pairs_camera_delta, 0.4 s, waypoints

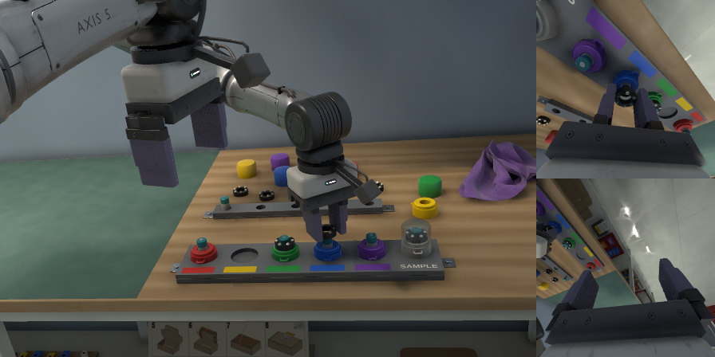R -86 -26 595, 11 91 41, -40 41 -82, 94. L 90 75 877, 11 91 41, -91 25 -32, 30. Base. Camera 500, -11 -91 -41

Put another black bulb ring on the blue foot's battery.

R: position x=+0 y=+0 z=+0 | L: position x=+2 y=+18 z=+6 rotation rx=-0.1 ry=+0.9 rz=+0.3 grip=-3 | base forward=+0 left=+0 turn_left=+0.0
